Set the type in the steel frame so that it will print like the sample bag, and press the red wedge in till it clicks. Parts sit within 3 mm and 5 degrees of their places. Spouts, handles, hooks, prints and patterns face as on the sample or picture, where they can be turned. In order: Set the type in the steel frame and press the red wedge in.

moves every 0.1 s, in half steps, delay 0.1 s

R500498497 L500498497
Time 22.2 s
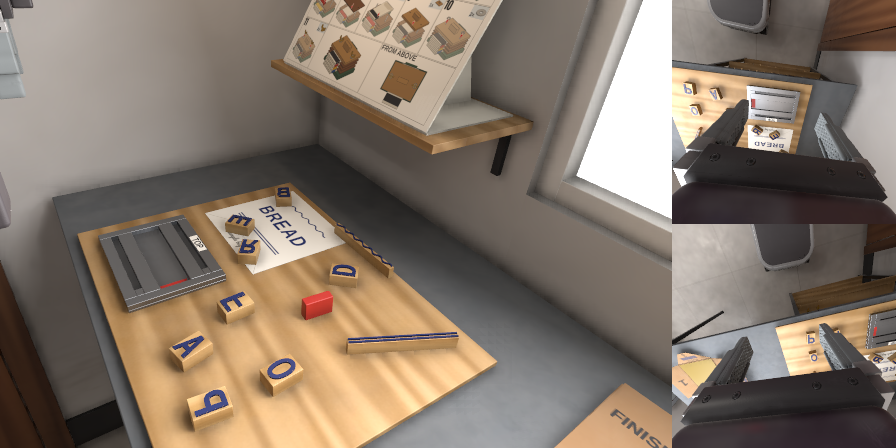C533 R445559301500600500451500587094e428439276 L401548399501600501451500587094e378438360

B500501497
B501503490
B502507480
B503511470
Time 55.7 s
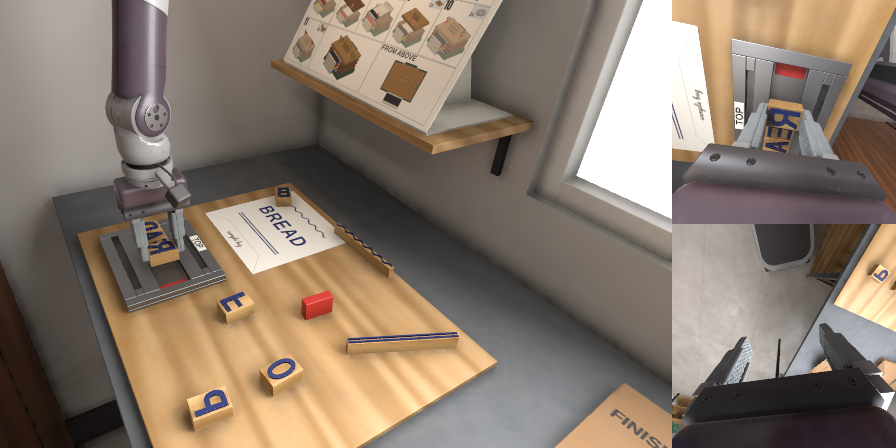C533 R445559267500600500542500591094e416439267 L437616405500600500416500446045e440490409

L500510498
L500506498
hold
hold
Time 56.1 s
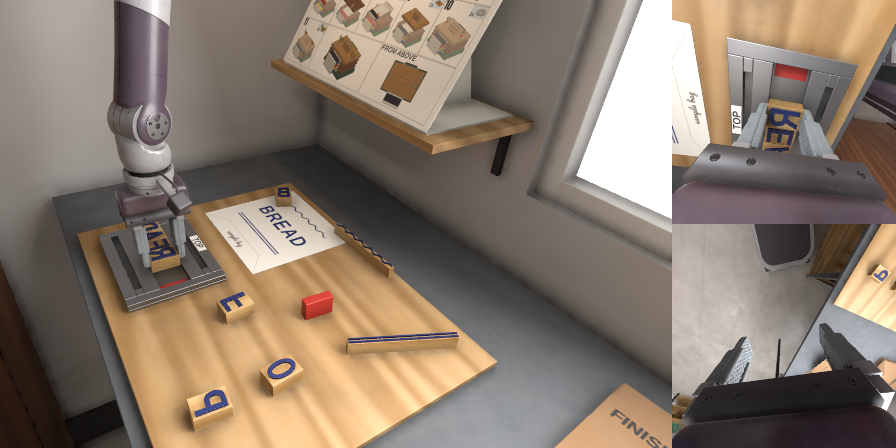C533 R445559267500600500542500591094e416439267 L437619405500600500416500446045e440492409

hold
L498502500
L496506501
L496506501
L497502503
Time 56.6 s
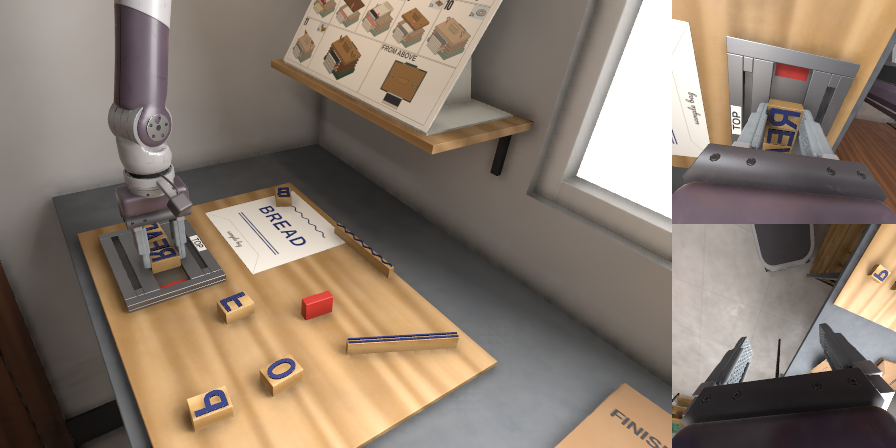C533 R445559267500600500542500591094e416439267 L437620405500600500416500446045e440493409

L497498503
L496498501500498500514
hold
hold
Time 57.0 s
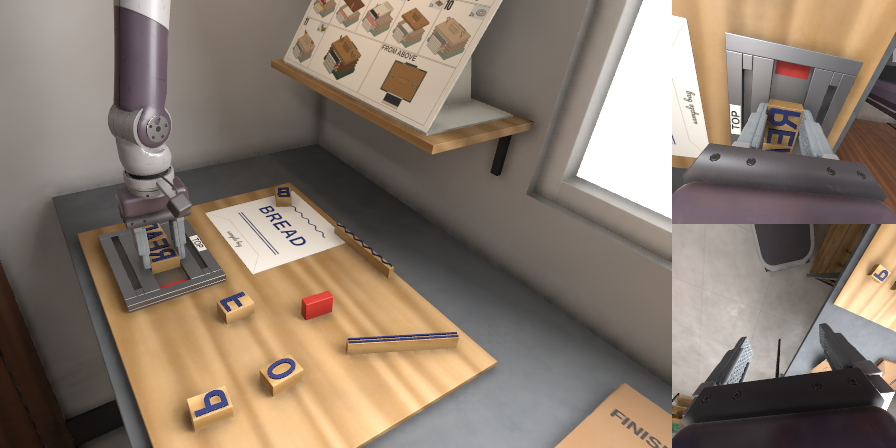C533 R445559267500600500542500591094e416439267 L437620406500600500416500446047e439494410

hold
hold
hold
L500484498
L500468502502504500500
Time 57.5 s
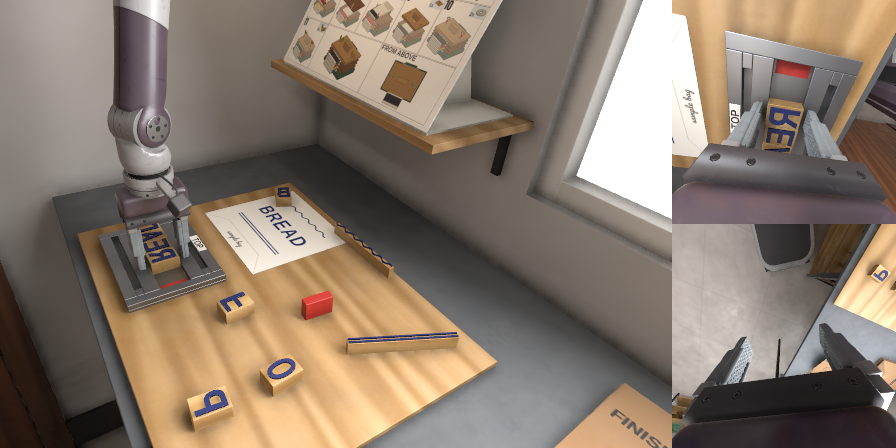C533 R445559267500600500542500591094e416439267 L437620406500600500416500446059e439494410

L513458519504524501500
L529460542507546502500
L551474572509568504500
L567488592511582503500
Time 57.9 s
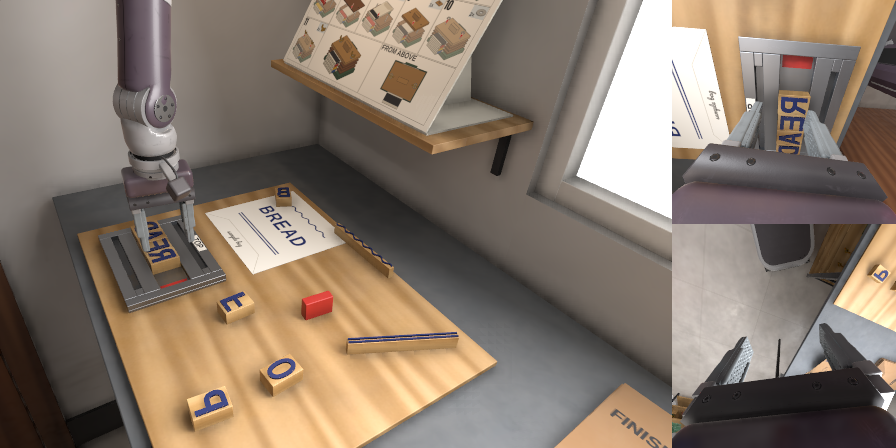C533 R445559267500600500542500591094e416439267 L440613410500600503408501461059e440486409

L573496599513590501500
L572498597514592498503
L562496581514578497500
L549496562511560495500
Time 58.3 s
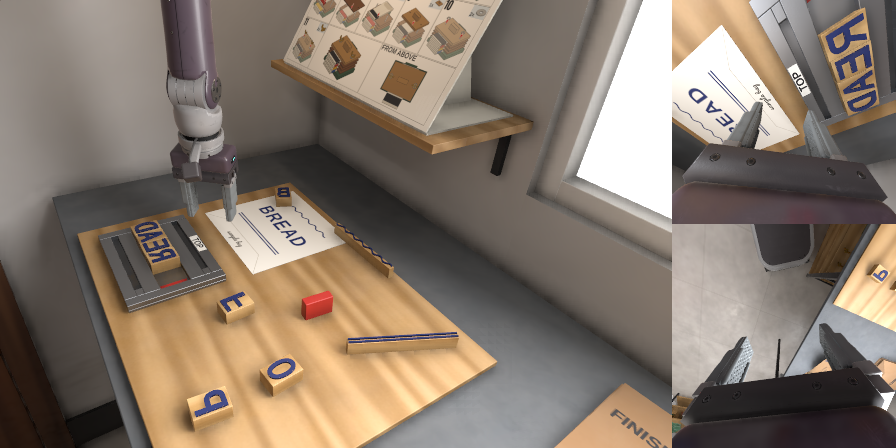C533 R445559268500600500542500591094e416439267 L455611431503599511403500523062e447486414

Re499500502 L540496552509552494500e477524483
Re499500504 L543496557507556494500e466538472
Re501500504 L556496572508572492500e468552481
L570496587509582487500
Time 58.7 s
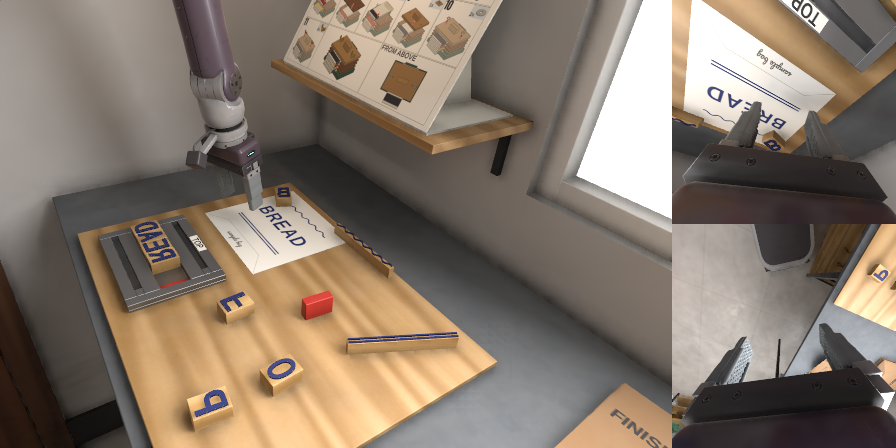C533 R445559267500600500542500591094e416439267 L465611444512598514422500563062e444491412

L574500588507578486500
L565502578505568488500
L544508553506554490500
L526510528504538491500
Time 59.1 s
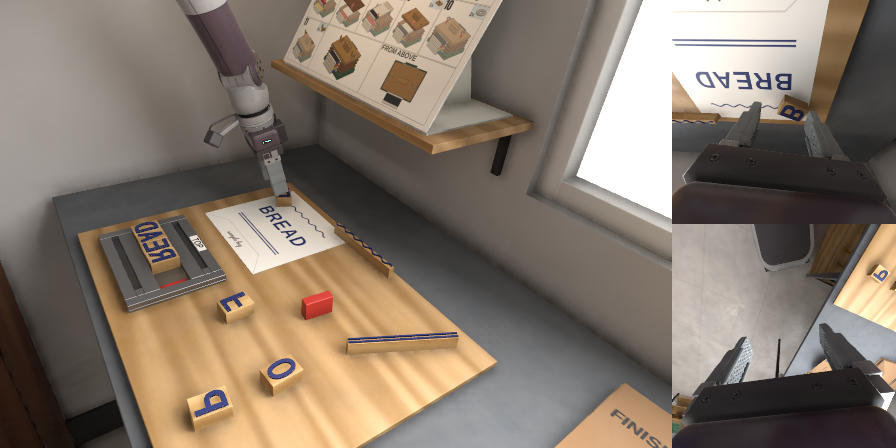C533 R445559268500600500542500591094e416439267 L480611461526596508468501595062e441506415

L509504510502518493500
L500498502501504498500
hold
hold
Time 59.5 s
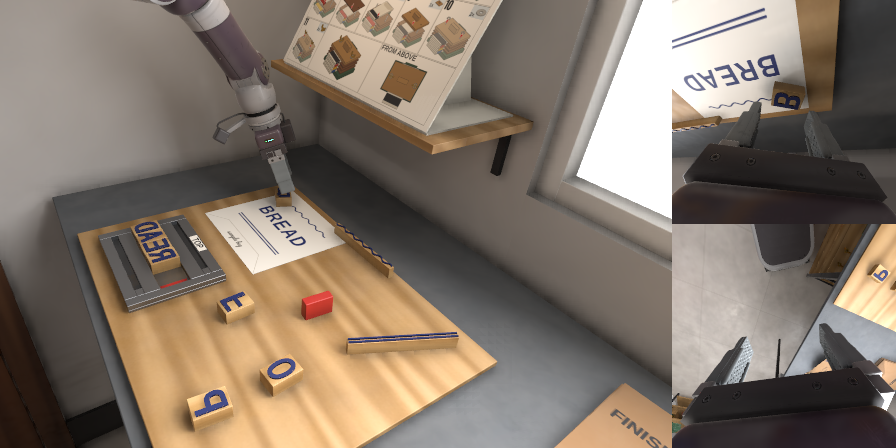C533 R445559267500600500542500591094e416439267 L483613465531595504485500599062e440513416

L496506501
L492514502500502500500
L492520502
L496522501
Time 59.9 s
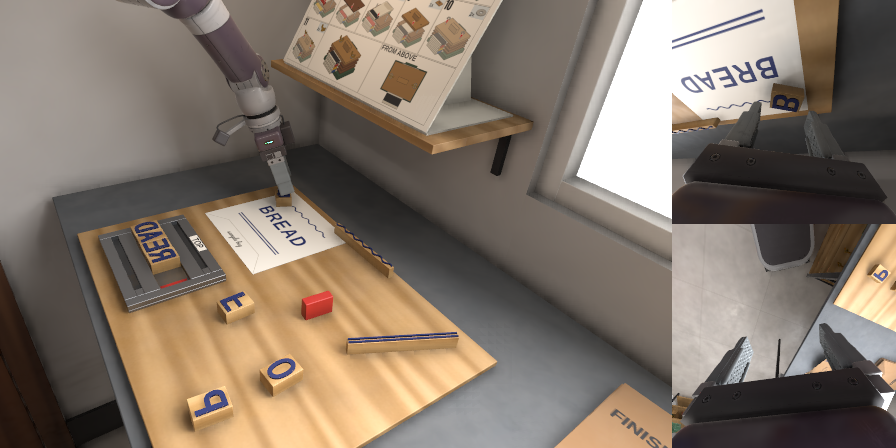C533 R445559267500600500542500591094e416439267 L483614465530595504486501599062e440515416

L498520499
L497516497
L497508497
L500502498
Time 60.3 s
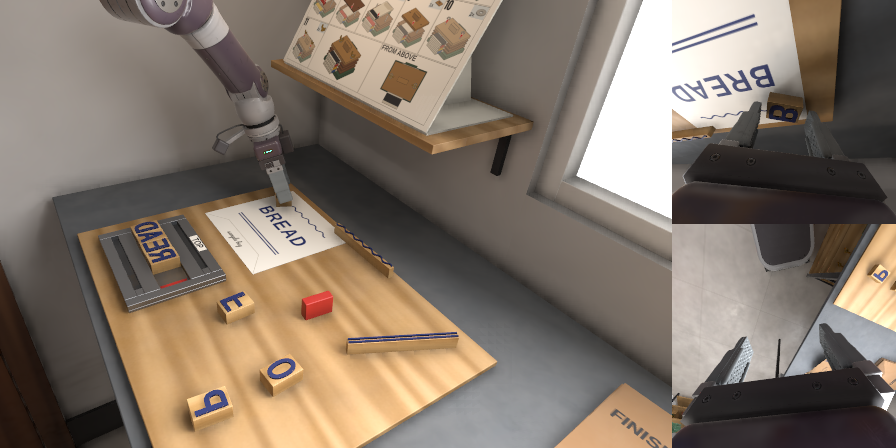C533 R445559267500600500542500591094e416439267 L483619466530595504486500599062e439520416

hold
L498498499500500500471
L498496499
hold
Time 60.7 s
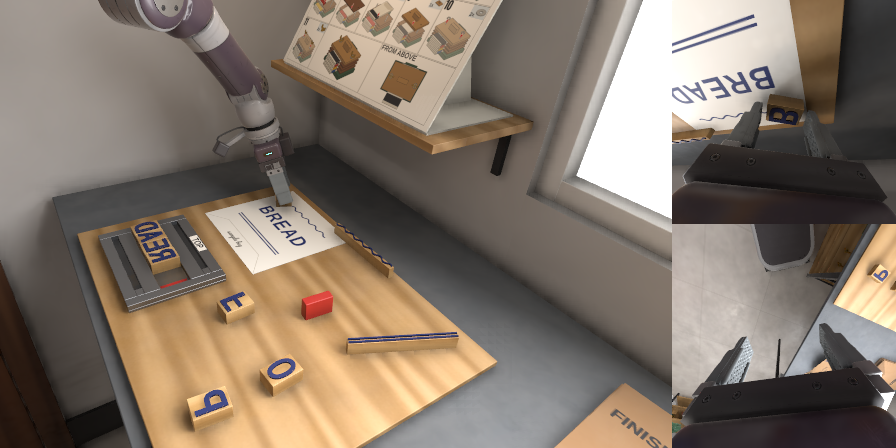C533 R445559267500600500542500591094e416439267 L483620466530595504486500599045e439521416

hold
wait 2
L498480499
L497462497
L486448479500510498500
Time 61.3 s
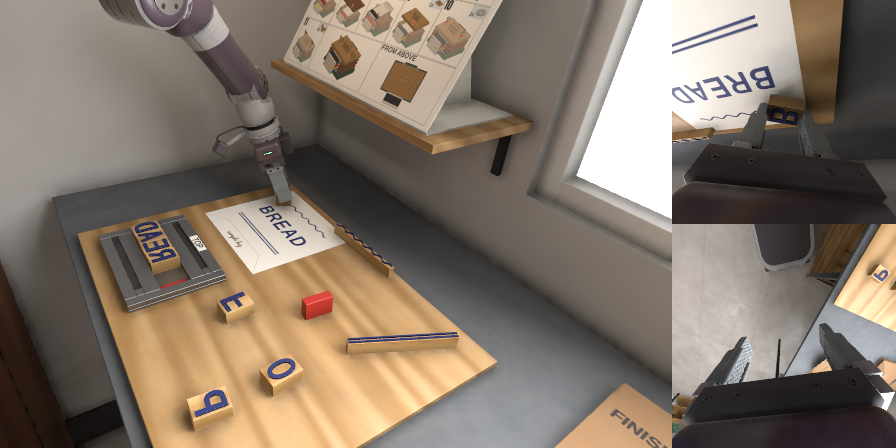C533 R445559267500600500542500591094e416439267 L483618466530595504486500599045e440519416

L475444457500522498500
L455458423498536500500
L438478396498548500500
L429490382498554500500
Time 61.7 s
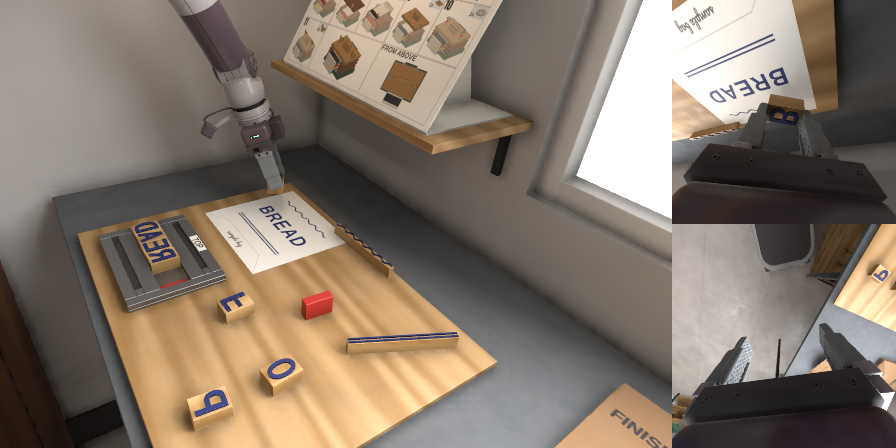C533 R445559267500600500542500591094e416439267 L478609457531595500501500600045e437504414

L428496378498558500500
L427498376498558500500
L428498378498558500500
L426498379498558500500
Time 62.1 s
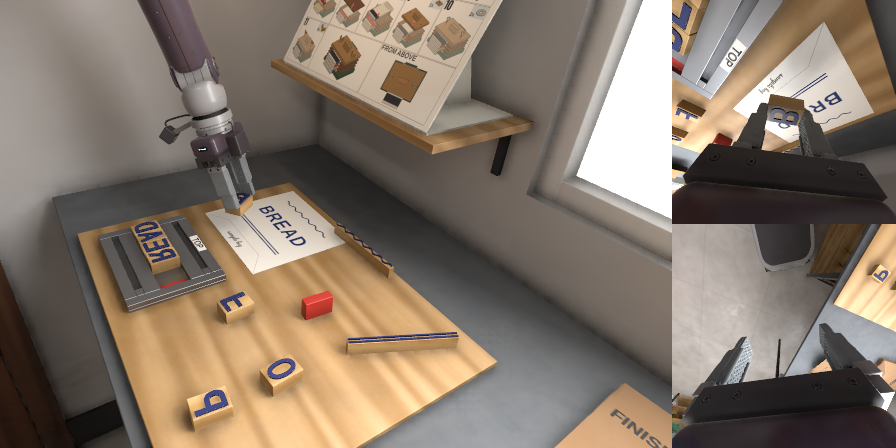C533 R445559267500600500542500591094e416439267 L463608432529595488541499591045e431494406

L426500381496558501500
Re500502500 L430504386498554500500e487480481
Re498500500 L437510398498548500500e497486495
L455518429498534500500e500502502
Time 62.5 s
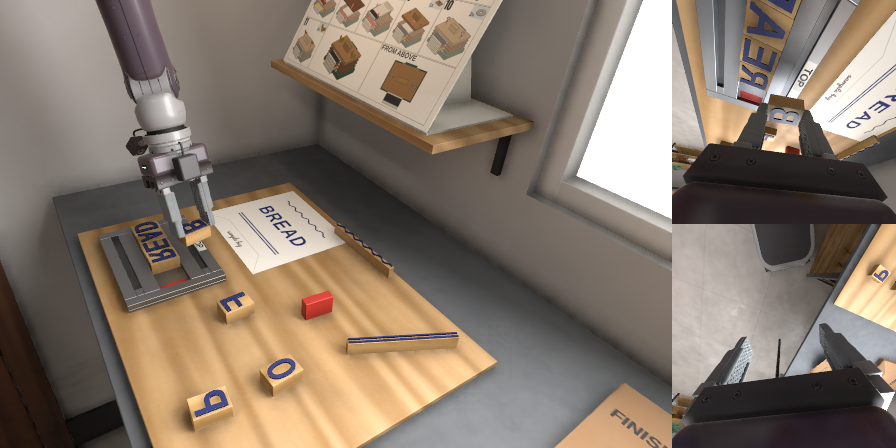C533 R445559267500600500542500591094e416439267 L448608407521595478574499567045e426489398

L476522463498520500500
L490516486
hold
hold
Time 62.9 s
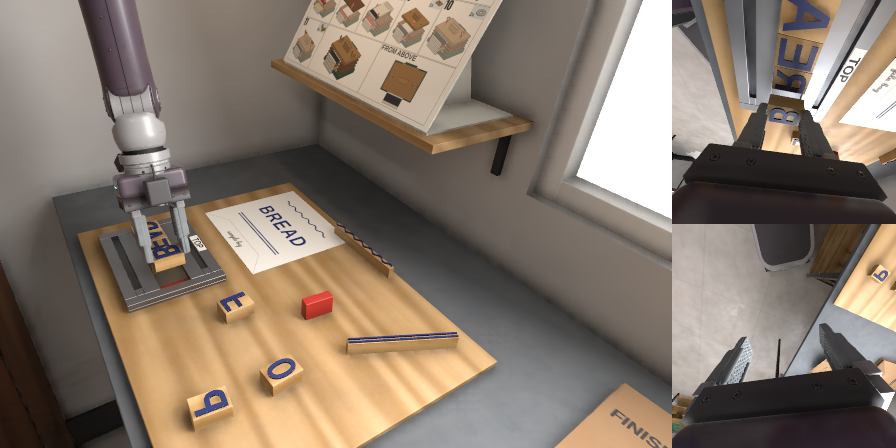C533 R445559267500600500542500591094e416439267 L442612398517595473584500554045e426490399

hold
L500508498
L501518498
L500520498502498500500
